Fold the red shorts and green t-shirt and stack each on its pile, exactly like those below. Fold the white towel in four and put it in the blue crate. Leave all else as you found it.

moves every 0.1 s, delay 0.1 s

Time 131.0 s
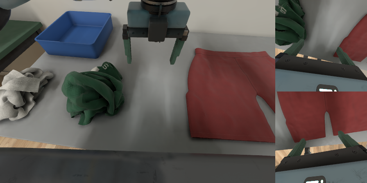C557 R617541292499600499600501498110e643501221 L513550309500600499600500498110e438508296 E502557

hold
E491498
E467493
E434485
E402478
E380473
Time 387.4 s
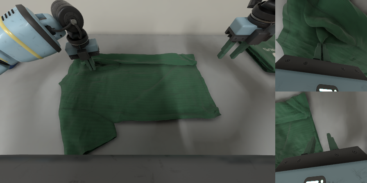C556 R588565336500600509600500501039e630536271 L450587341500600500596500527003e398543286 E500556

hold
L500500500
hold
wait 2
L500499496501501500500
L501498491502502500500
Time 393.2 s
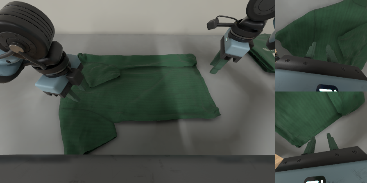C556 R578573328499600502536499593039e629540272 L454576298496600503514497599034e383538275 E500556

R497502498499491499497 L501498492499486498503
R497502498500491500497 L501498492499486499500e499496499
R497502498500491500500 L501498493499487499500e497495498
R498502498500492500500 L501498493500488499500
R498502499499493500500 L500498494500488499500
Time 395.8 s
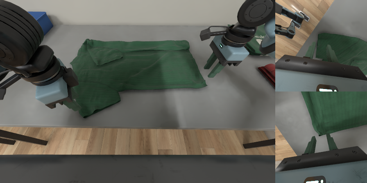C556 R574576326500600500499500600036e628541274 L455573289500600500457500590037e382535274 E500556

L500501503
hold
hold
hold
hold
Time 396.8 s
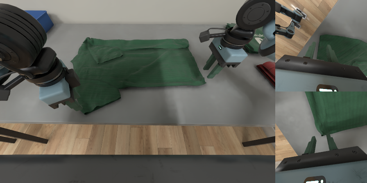C556 R575578326500600501499499600036e628541273 L455575290499600500456499590037e382536274 E500556

R501518501502500500500 L502520506503497501500
R501519501502500500500 L502521504502497501500
R500519500502500500500 L501521502502497500500
R500518500 L500521502
R500516500 L500519501
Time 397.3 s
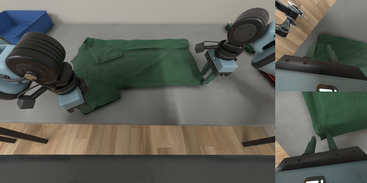C556 R575589326500600505499495600036e630546270 L456588292498600504451495587037e383543274 E500556

R500514500 L500516500
R500510500 L500511500
R500506500 L500507500
R500504500 L500504500
L500502500
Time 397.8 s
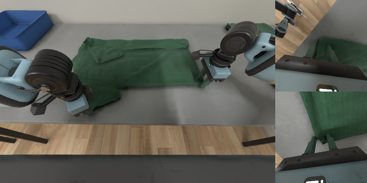C556 R575594326500600505499495600036e630548270 L456594293498600504451495587037e383546273 E500556

hold
hold
R500501502500500500495 L499500501500500500493
R500501503500500500489 L499500502500500500487
R500501503 L499500503
R500501503500500500494 L499500503500500500494
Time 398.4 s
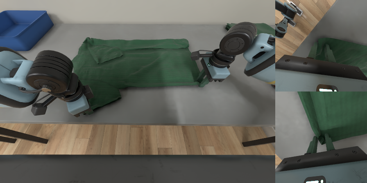C556 R575595327500600505499495600025e630549270 L456595293498600505451495587024e383546273 E500556

R500501503 L498501503
R500501503500500500495 L498501503500500500494
R500501503 L498500503
R500501503500500500493 L499500503500500500494
R500501505500500500493 L498501504500500500494
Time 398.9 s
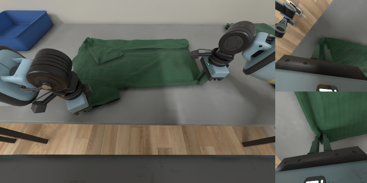C556 R575595329500600506499494600014e629549271 L455595294498600505451495587012e382546273 E500556

R500501505 L498501504
R500501503499500500495
hold
hold
hold
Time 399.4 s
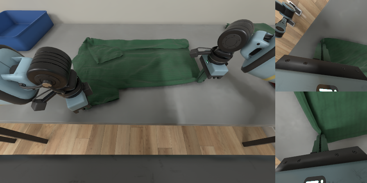C556 R575594330500600505499495600003e628549272 L454595296498600505451495587003e382546273 E500556

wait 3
R501499500 L500494500500501500500
R501495500 L500487501500502501500e499490502
R500492501 L500481502501503501500
R500490502 L500478503501504500500
R500488503499500500500 L500476504501505500500
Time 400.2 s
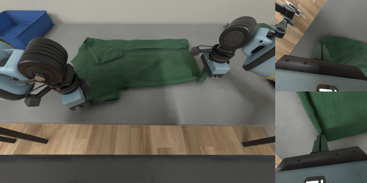C556 R575592331500600505499495600003e628548272 L454588296497600506454494589003e382543273 E500556

R500487504 L499475506501505501500
R500488504499500500500 L499474509501505501500
R500488505e497491505 L500473511501506500500
R500487507499500500500 L500472513501506501500
R500488508 L500472515502506501500e506477504
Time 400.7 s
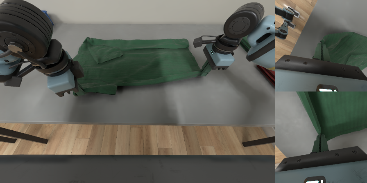C556 R575585333500600503499497600003e627544274 L454574301497600508464492593003e383536275 E500556

R501489510 L500474518502506501500e504474502
R501489511499500500500 L500475520501505500500e504479502
R500491511e495496505 L500478521501505500500e506480502
R500492511e492497508 L500479522501506501500e507482503
R500493511 L500481522501506501500e507488504
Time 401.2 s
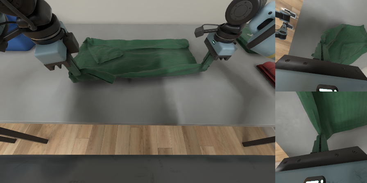C556 R575579339500600501499499600003e623541278 L454560312497599511474489596003e386524277 E500556

R500494511499500500500 L500483522502505500500
R500496510 L499486521502504500500
R500496510 L500488520501504501500e507489503
R501497509 L500491518501504501500e508484502
R501498507 L500493515501503500500
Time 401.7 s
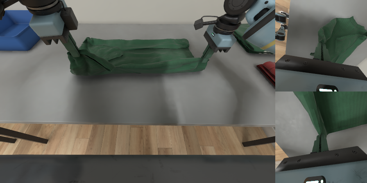C556 R575576344500600500499500600003e619540282 L454552323497599513483487598003e391519279 E500556

R500499504 L500496508
L500499503
hold
hold
hold
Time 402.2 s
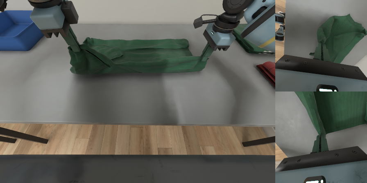C556 R575576346500600500499500600003e617539283 L454550327498599514485486598003e392516280 E500556

R500500500499500500500
hold
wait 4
B501500500
R500500498 B502500500
R500500497 B503500500
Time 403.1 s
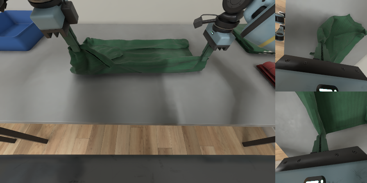C556 R575576346500600500499500600003e617539283 L454550327498599514485486598003e392517280 E500556

R500501495 B505500500
R500500494 B506500500
R501500493 B507500500
R501500491 B509500500
R500500489 B511500500
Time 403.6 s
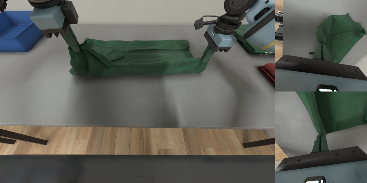C556 R575576343500600500499500600003e619540282 L454551327498599514485486598003e392516280 E500556

R500501488 B512500500
R500501487 B512500500
R499500486 B513500500
R500500485 B514500500
R500500485 B515500500
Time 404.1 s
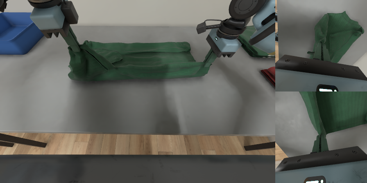C556 R575576336500600500499500600003e623541278 L454550327498599514485486598003e392517280 E500556

R500500485 B516500500
R500500484 B516500500
R500500483 B516500500
R500500483 B516500500
R500500484 B516500500
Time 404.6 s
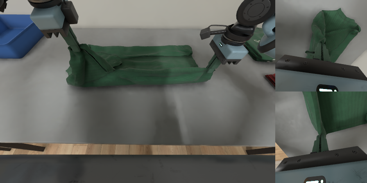C556 R575576327500600500499500600003e628541274 L454551327498599514485486598003e392516280 E500556

R500500484 B516500499
R500500484e508497491 B516500499
R500500485 B515500500
R499500486 B514500500
R499500486 B513500500
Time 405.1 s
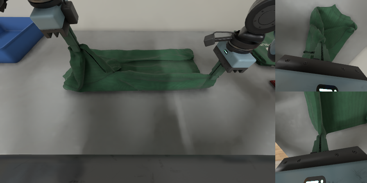C556 R575576318500600500499500600003e632541269 L454551327498599514485486598003e392516280 E500556

R500500487 B512500500
R501500488 B511500500
R500500490 B510500500
R500500491 B509500500
R500500492 B507500500
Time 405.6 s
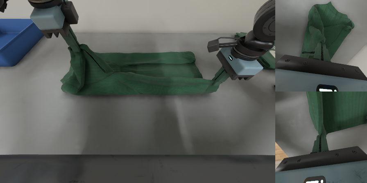C556 R575576312500600500499500600003e635541266 L454551327498599514485486598003e392517280 E500556

R500500494 B506500500
R500500495 B505500500
hold
R500500499
hold
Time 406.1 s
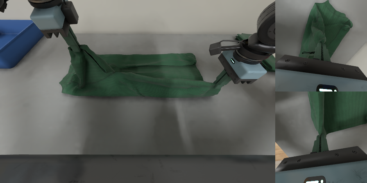C556 R576577309500600500499500600003e636541264 L454551326498599513485486598003e392516279 E500556

hold
hold
hold
hold
R499499507499500500500 L498501512498502500500
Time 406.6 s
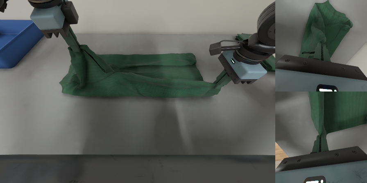C556 R576576309500600500499500600003e636541264 L454551327498599514485486598003e392517280 E500556

R498499513498500500500 L497502525497505501500
R499500515497500500500 L497506526496506501500
R500500513496500500500e494495509 L499509521495507501500
R500500511496500500500e493491509 L500512519495507501500
R500501512497500500500e493493509 L500514519494508501500
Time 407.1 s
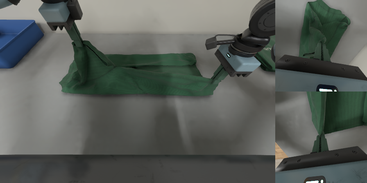C556 R575576314500600495499505600003e632540268 L453553336498600507494493600003e398518284 E500556

R500503514496500500500e492494510 L500516520494509501500
R501505514495500500500e491493510 L500519520493509502500
R500505513496500500500e491495510 L500520520494510502500
R500507512496500500500e490500511 L500522518494510501500
R500508512495499500500e491499509 L500524516493510501500
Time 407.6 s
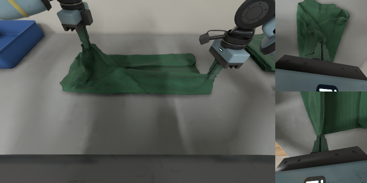C556 R575579322500599486499514599003e627537275 L453564349496600494513507599003e411523292 E500556

R501509511495500500500e490494510 L500523515493510501500
R501511509495500500500e491497509 L500525512493509502500
R500510508496500500500 L499525510493509502500
R500510506496500500500 L500524508494509501500
R500511504496500500500 L500523507494509501500
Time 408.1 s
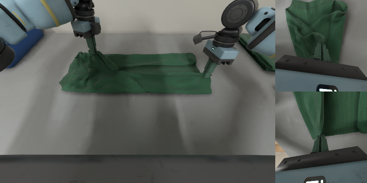C556 R575583327500597477499523597003e623536279 L452575355492598482528520594003e423528296 E500556

R500511503496500500500 L500521505495508501500
R501509503496500500500 L500520503495507501500
R500508501497500500500 L500518501496506501500
R500507500498500500500 L500514500497505501500
R500504500 L500507501498503501500
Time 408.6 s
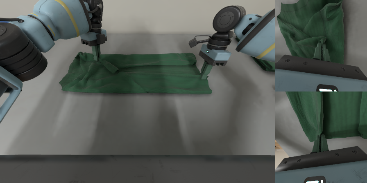C556 R575588329500596470499530596003e619539281 L452587357487596474541529586003e435534298 E500556

R500501500499500500500
hold
hold
hold
L500500500
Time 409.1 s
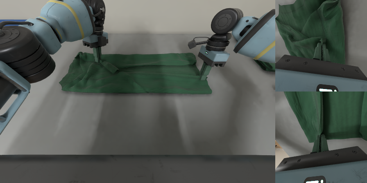C556 R575589329500595469499531595003e619539282 L452589357486595472543531585003e439535299 E500556

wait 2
R500500501500500500519 L500500500500500500519
R500498502 L500499501
R500497502 L501498502
R500498502 L501498502
R500499502500500500503 L501498501501500500503
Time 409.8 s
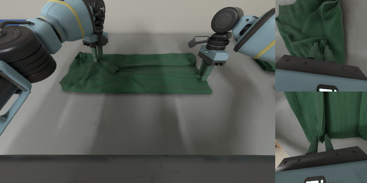C556 R575589329500595469499531595022e618539282 L452588358486595472543531585022e440535299 E500556

R500495505e497492502 L502495505503500498500
R500491510500500500503e492486507 L504491509506500496503
R500489513e491488506 L505488511508500496500
R500489512500500500503 L504488510508500496500
R499487507502504500500 L503489507506502497500
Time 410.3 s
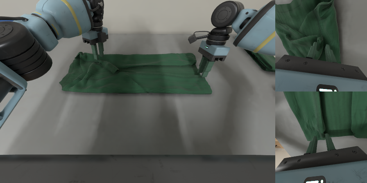C556 R575586334500595469499531595028e615535284 L454585361490597480544522587028e437533299 E500556

R497486502504508501503 L501492502503503499500
R496483500505510502500 L500492500502504500500
R495481499505512503504 L499491500502505501504
R493480499506513503500 L499490501502505501500
R491481500507514502503 L500489500502506500503
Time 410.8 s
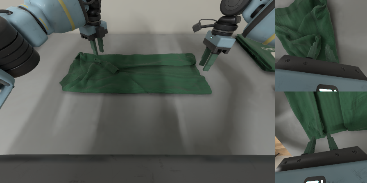C556 R573577335493597476513525596038e617532283 L454580363491599488550515585031e432530298 E500556

R490486499506514502500 L499489500502506500500
R489490499505514501500e507492493 L498489500502506500500
R487492499505513500500e504494496 L499489500503507500500
R485493498505512499504e501496499 L499489500503507501504
R482493498505513499500 L499490499503507501500
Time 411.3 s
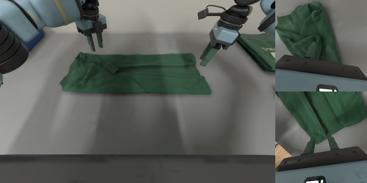C556 R568570335487599490537514592041e621529280 L454574363489599494560512579034e428526297 E500556

R480493498505513499500 L499490499503508500503
R477494498505513499500 L498492500503508500500
R473494498505514499504 L498493500504509500503
R471494497505514499500 L498493500505510499500
R469495497505513499500e486492510 L497492499505510498503
